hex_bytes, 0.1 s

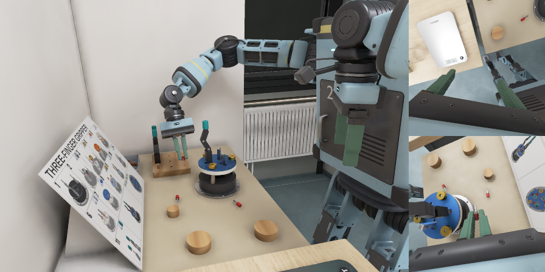R -86 354 817, 18 86 -47, -98 10 -19, 11. L 250 191 452, 0 100 0, 30 0 95, 94. Base. Camera 473, -1 33 94, 100 4 0

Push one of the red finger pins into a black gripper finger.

7C470A7768407FB81DFFF800800800800800800246800800800
